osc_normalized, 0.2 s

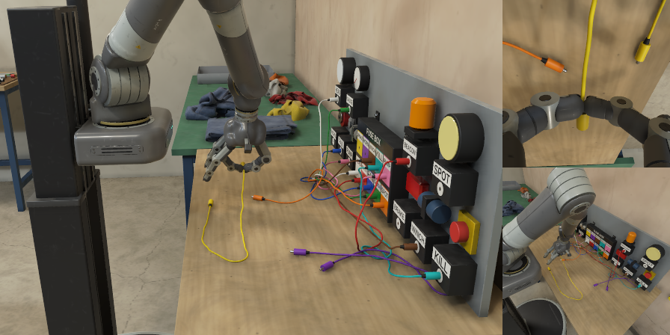R 354 112 103, -6 32 -95, -100 1 6, 0, tips 0 -15 158, 30 98 175, 0 7 160, -30 96 176. Base. Camera 294 -1254 573, 6 95 -32, 100 -7 -1

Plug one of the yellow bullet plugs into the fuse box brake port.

[0.169, 0.087, 0.104, -0.001, 0.005, -0.345, 1.00, 0.000, 0.007, -0.007, 0.000, 0.000, 0.000, 0.000, -0.013, -0.010, 0.000, 0.010, -0.003, 0.000, 0.000, 0.000]
